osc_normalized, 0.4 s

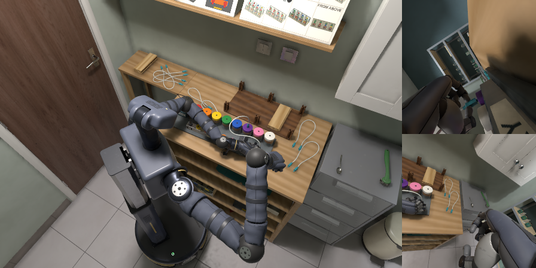R 417 -324 1228, 1 0 -100, 100 0 1, 15, tips 17 26 107, 17 68 108, 6 44 74, -10 40 66, -22 39 60. L 599 -113 947, 98 -10 -15, 10 99 -1, 1, tips 16 -35 106, 18 -57 108, 6 -45 62, -10 -43 55, -22 -42 50. Base. Camera -63 -646 2204, 27 51 -81, 86 -50 -3

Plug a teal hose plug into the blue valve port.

[0.000, 0.000, 0.000, 0.000, 0.000, 0.000, 0.68, 0.000, 0.000, 0.000, 0.000, 0.000, 0.000, 0.000, 0.000, 0.000, 0.000, 0.000, 0.000, 0.000, 0.000, 0.000, 0.009, 0.007, -0.050, -0.004, -0.002, -0.002, 1.00, 0.005, -0.035, -0.040, 0.006, 0.030, -0.031, 0.000, 0.000, 0.000, 0.000, 0.000, 0.000, 0.000, 0.000, 0.000, 0.000, 0.000, 0.000]
